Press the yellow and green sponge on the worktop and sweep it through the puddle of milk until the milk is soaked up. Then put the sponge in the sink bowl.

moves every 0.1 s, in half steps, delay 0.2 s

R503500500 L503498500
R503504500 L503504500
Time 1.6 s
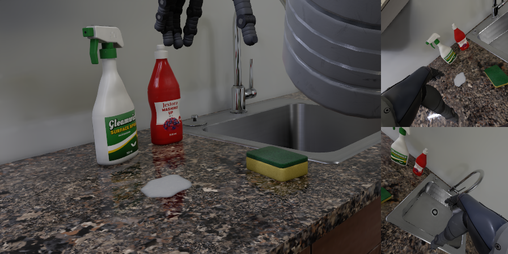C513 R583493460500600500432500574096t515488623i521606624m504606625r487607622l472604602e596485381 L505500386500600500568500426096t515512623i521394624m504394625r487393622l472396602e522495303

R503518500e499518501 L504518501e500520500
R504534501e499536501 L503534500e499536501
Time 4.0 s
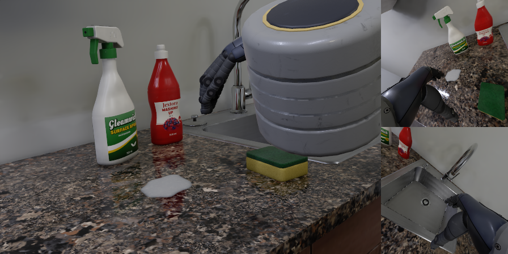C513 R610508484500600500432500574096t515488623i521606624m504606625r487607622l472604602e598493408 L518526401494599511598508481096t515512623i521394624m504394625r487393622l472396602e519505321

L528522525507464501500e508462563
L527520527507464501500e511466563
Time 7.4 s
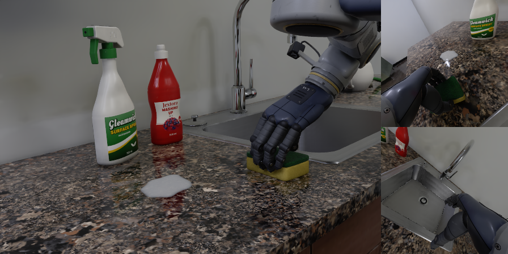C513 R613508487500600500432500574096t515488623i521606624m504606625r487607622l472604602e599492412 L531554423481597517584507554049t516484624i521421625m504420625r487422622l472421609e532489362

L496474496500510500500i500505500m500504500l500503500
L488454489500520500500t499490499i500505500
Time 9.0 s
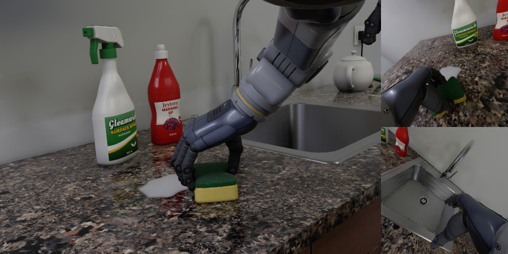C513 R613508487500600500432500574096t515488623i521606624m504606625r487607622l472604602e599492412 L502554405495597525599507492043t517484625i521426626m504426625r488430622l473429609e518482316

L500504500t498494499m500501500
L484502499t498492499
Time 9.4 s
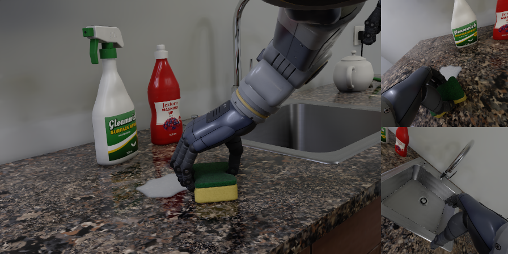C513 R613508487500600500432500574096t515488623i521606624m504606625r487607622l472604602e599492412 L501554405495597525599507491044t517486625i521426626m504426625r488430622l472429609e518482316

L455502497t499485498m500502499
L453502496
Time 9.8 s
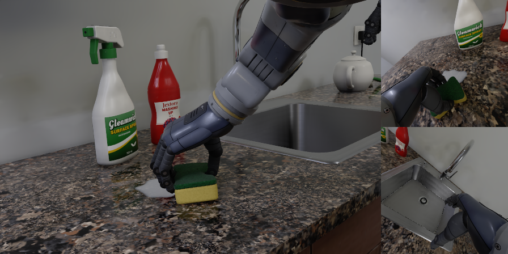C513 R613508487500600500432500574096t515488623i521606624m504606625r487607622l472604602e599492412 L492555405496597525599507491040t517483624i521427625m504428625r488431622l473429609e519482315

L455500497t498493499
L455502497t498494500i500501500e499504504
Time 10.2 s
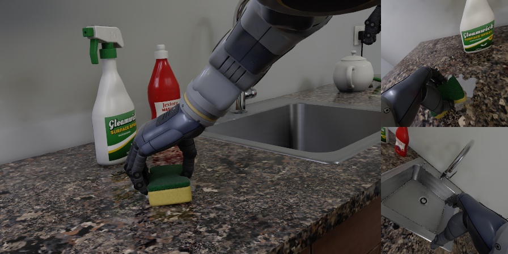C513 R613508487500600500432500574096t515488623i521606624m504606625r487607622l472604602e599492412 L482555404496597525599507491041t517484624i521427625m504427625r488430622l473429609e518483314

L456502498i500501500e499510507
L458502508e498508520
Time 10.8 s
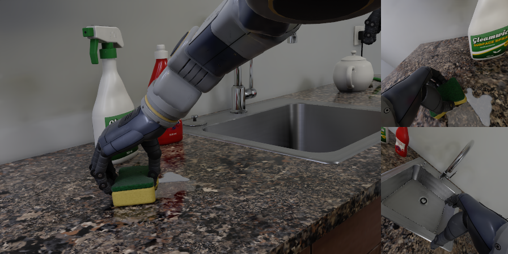C513 R613508486500600500432500574096t515488623i521606624m504606625r487607622l472604602e599492412 L469554406496597524599507491044t516486625i521427626m504427625r488430622l473429609e518484317

L508502545t499491499i500502500
L522502538t499493499i500501500
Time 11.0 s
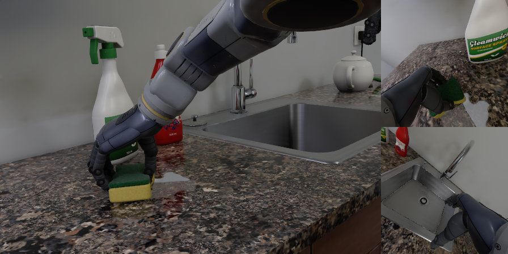C513 R613508486500600500432500574096t515488623i521606624m504606625r487607622l472604602e599492412 L468554411496597524599507491042t516484625i521427625m504427625r488430622l472429609e518486321

L536502529t499494499
L548502519m500501500e502492518
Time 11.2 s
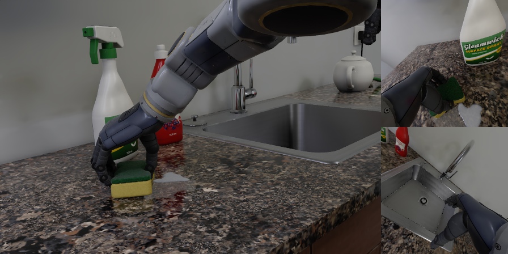C513 R613508487500600500432500574096t515488623i521606624m504606625r487607622l472604602e599492412 L468554414495597524599507491042t516484625i521427625m504427625r488430622l472429609e518487325

L551502509t499495500
L553502504t499494500
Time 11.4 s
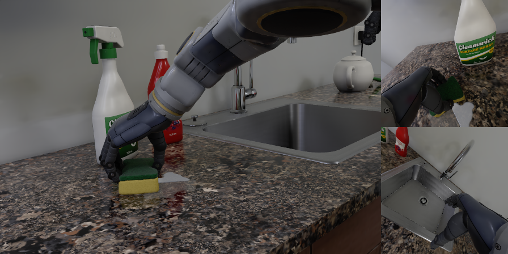C513 R613508487500600500432500574096t515488623i521606624m504606625r487607622l472604602e599492412 L472554417495597524599507492042t516483624i521425625m504426625r488430622l472429609e518487327

L551502503t499492499i500504499
L551502503
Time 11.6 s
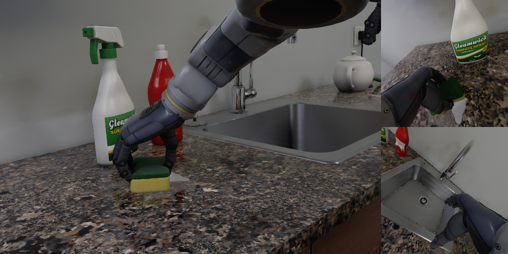C513 R613508487500600500432500574096t515488623i521606624m504606625r487607622l472604602e599492412 L477554418495597525599508491043t516484625i521425625m504426626r488430622l473429609e519485328

L551502503t499493499i500503500
L553502504
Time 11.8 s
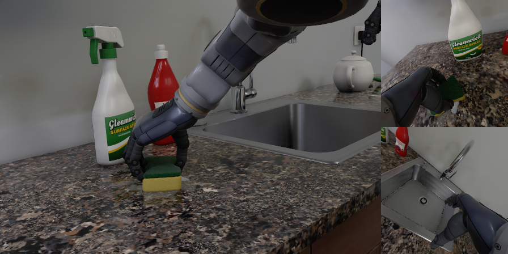C513 R613508487500600500432500574096t515488623i521606624m504606625r487607622l472604602e599492412 L482554418495597525599508492042t516483625i521425625m504426626r488430622l473429609e519484327

L553502504e502494513
L551504503e502496513
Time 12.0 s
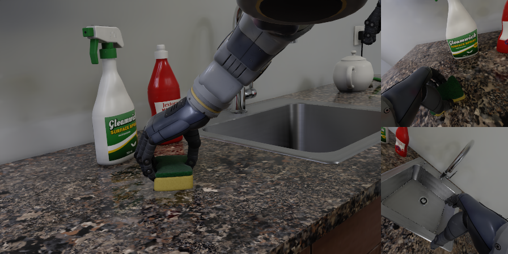C513 R613508487500600500432500574096t515488623i521606624m504606625r487607622l472604602e599492412 L486554418495597525599508492042t516482625i521425625m504426626r488430622l473429609e519484327

L551502503t499495500e502498513
L551496503e502498513
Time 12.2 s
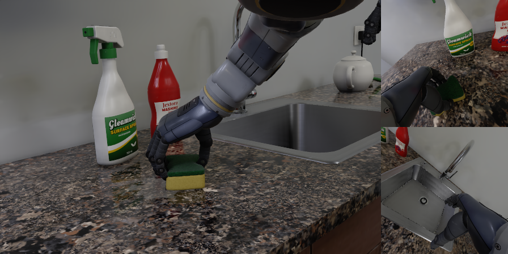C513 R613508487500600500432500574096t515488623i521606624m504606625r487607622l472604602e599492412 L492554419495597525599508492042t516482625i521424626m504426626r488430622l473429609e519483328

L550488504t499495500e504492517
L543464506t499495499e505480512
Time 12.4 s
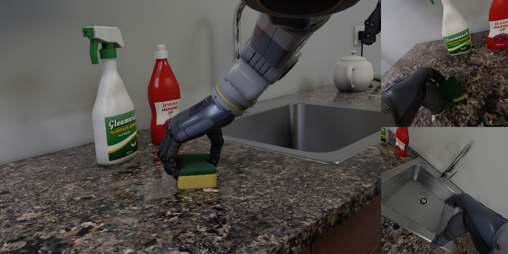C513 R613508487500600500432500574096t515488623i521606624m504606625r487607622l472604602e599492412 L497554419495597525599507492043t516483625i521425626m504426626r488430622l473429609e519483329

L536440511e506470511
L538446526499510499500e507476517
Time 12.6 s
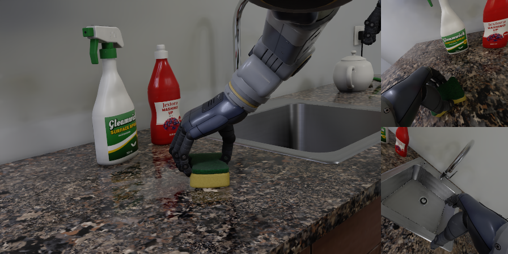C513 R613508487500600500432500574096t515488623i521606624m504606625r487607622l472604602e599492412 L500553419495597525599507492044t516484625i521425626m504426626r488430622l473429609e519482330

L548468546497522497500t499493499e509486532
L559484563497528497500t499490499i500504499e511498548
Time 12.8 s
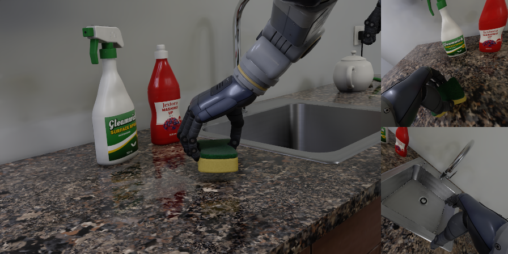C513 R613508487500600500432500574096t515488623i521606624m504606625r487607622l472604602e599492412 L505546421495597525599507491045t516485625i521426626m504426626r488430622l473429609e520478331

L561490570496530499500t499488499m500503499e511508550
L541496545497520497500i500504499e509506535
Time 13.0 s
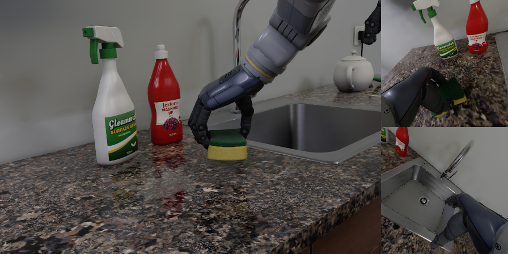C513 R613508486500600500432500574096t515488623i521606624m504606625r487607622l472604602e599492412 L509544425498597524598506484045t516486625i521426626m504426626r488430622l473429609e521476333

L515496513e504502514
Lt499492499i500503500m500502500
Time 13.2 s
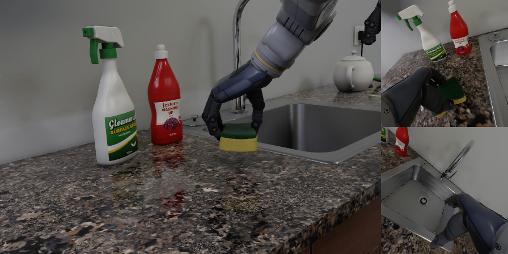C513 R613508487500600500432500574096t515488623i521606624m504606625r487607622l472604602e599492412 L516543433501598522596505472043t516484625i521426625m504426626r488430622l473429609e522477339

Lt499493499i500502500m500501500
Lt499494499
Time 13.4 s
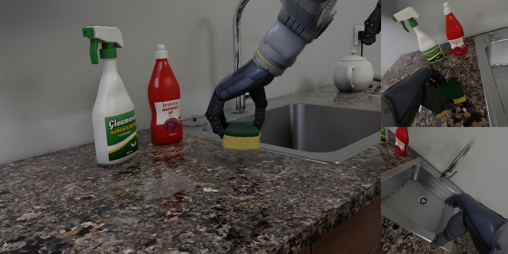C513 R613508487500600500432500574096t515488623i521606624m504606625r487607622l472604602e599492412 L518542435503598522595504470041t516483625i521427625m504426625r488430622l473429609e523477341

Lt499495500i500502500
L517498518500508500500i500501500
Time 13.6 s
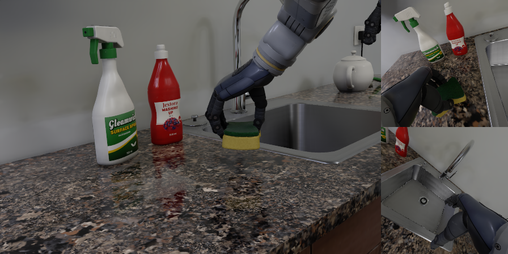C513 R613508487500600500432500574096t515488623i521606624m504606625r487607622l472604602e599492412 L518542435503598522595504470042t516483625i521426625m504426626r488430622l473429609e522477340

L544494550497522500500
L564492573496530499500t499494499e522508560
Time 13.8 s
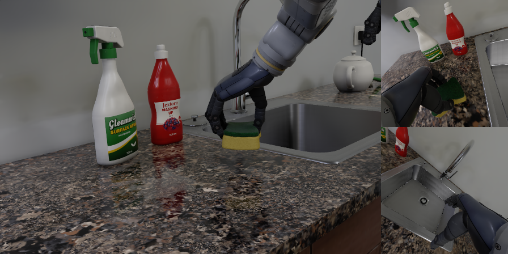C513 R613508487500600500432500574096t515488623i521606624m504606625r487607622l472604602e599492412 L518542435503598522595504469044t516485625i521426626m504426626r488430622l473429609e522477340

L569494578494532497500e528508565
L569492578496532496500e530512565
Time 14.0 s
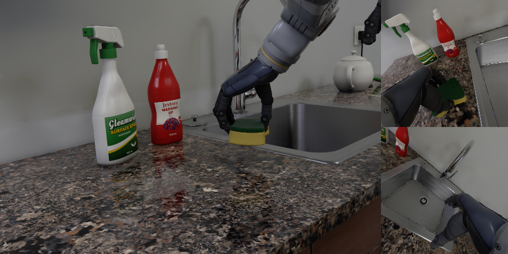C513 R613508487500600500432500574096t515488623i521606624m504606625r487607622l472604602e599492412 L522542440505598521593503462044t516485625i521426626m504426626r488430622l473429609e523478344

L569492578497534497500e533516565
L568492577497534497500t499491499i500503499e537518563
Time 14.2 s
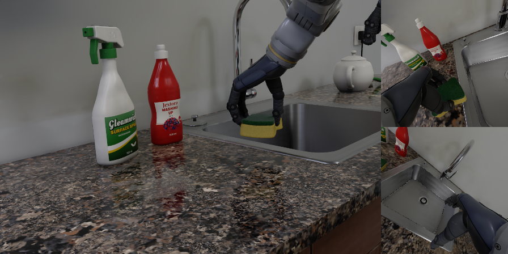C513 R613508487500600500432500574096t515488623i521606624m504606625r487607622l472604602e599492412 L531541451509598517586501448045t516486625i521425626m504426626r488430622l473429609e527479351

L568492577497532497500t499490499e545522567
L564498573497534497500e546526560
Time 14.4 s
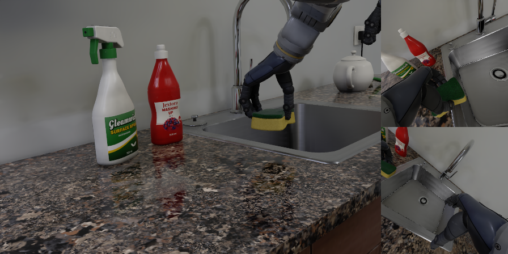C513 R613508487500600500432500574096t515488623i521606624m504606625r487607622l472604602e599492412 L539541460512598514578499438045t516486625i521425626m504426626r488430622l473429609e530480358

L556506563497536497500t499490499i500503500m500502499e545524554
L547526553497528497500
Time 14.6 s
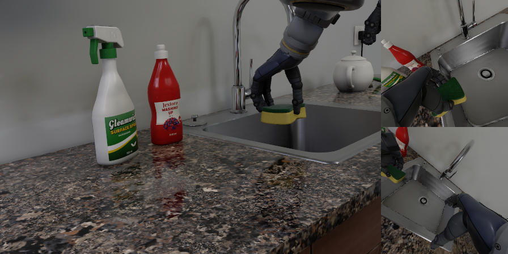C513 R613508487500600500432500574096t515488623i521606624m504606625r487607622l472604602e599492412 L546540468515598510570497428044t516485625i521426625m504426626r488430622l473429609e535482365

L538554545
L527580532500504500500t499492499
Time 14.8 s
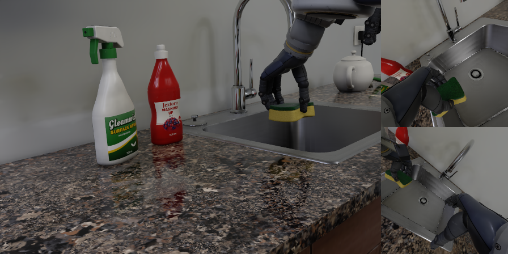C513 R613508487500600500432500574096t515488623i521606624m504606625r487607622l472604602e599492412 L551541474517598507562495421043t516484625i521426625m504426626r488430622l473429609e540485371

L515594519t499493499
L507600507i500502500
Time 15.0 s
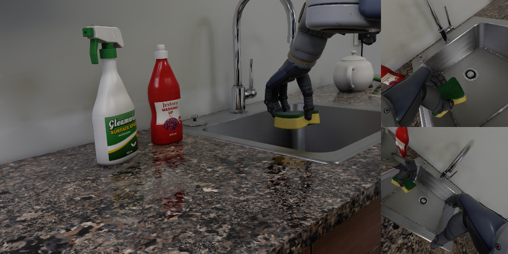C513 R613508487500600500432500574096t515488623i521606624m504606625r487607622l472604602e599492412 L556549480518598505557494418043t516484625i521426625m504426625r488430622l473429609e545489376

L504602501t499494499m500501500e526552510
L504602498e530552511
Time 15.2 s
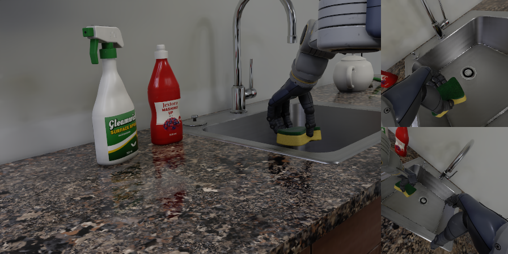C513 R613508487500600500432500574096t515488623i521606624m504606625r487607622l472604602e599492412 L557560482518598504556493418043t516484625i521426625m504426625r488430622l473429609e549495379

L504600496e533556508
L503592494e536554508
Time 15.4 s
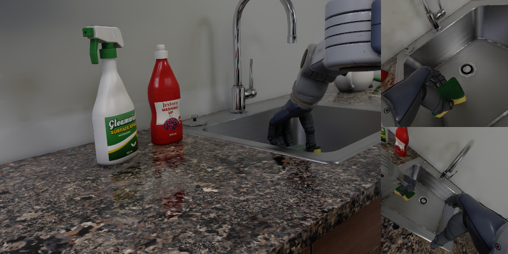C513 R613508487500600500432500574096t515488623i521606624m504606625r487607622l472604602e599492412 L558569482518598505556493418043t516484625i521426626m504426625r488430622l473429609e552501380

L501574496t499492499e537544506
L503556497t499491499i500503499m500502499
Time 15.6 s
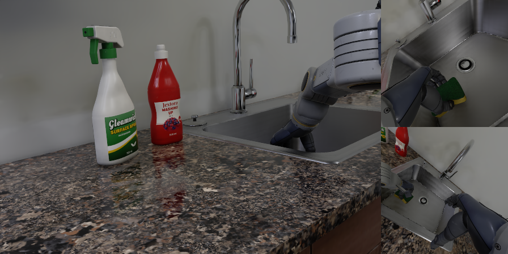C513 R613508487500600500432500574096t515488623i521606624m504606625r487607622l472604602e599492412 L558583482518598505556494418044t516485625i521426626m504426626r488430622l473429609e555507381

L501542496
L503528494
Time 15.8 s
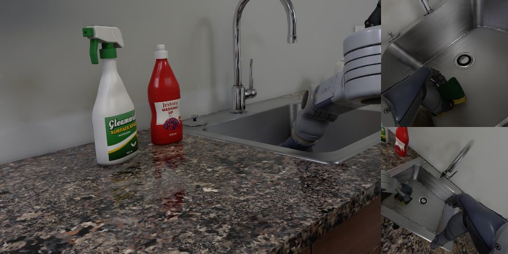C513 R613508487500600500432500574096t515488623i521606624m504606625r487607622l472604602e599492412 L558590482518598505556494418044t516485625i521426626m504426626r488430622l473429609e559512382

Lt499489499i500504500m500502500
L501500496t499488499m500503500
